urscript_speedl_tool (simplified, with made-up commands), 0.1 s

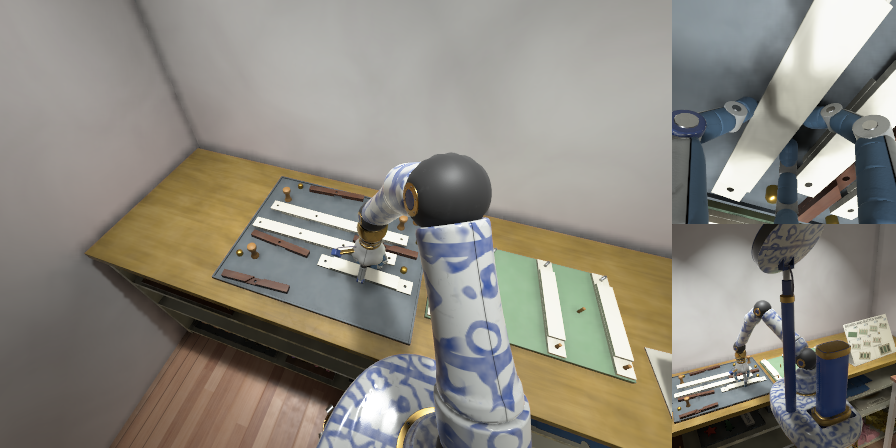R 89 750 430, 0 100 0, 35 0 94, 40, tips 0 -34 146, 19 16 143, -19 16 143. Base. Camera 773, 0 78 63, 100 0 0

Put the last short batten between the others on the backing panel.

speedl(in_tool([0.002, -0.001, -0.004, 0.00, 0.00, 0.00]), a=5)
rq_move(211)
set_thumb([0.000, 0.000, 0.000])
set_index([0.020, -0.009, 0.015])
set_middle([-0.009, -0.006, 0.006])
set_base([0.000, 0.000, 0.00])
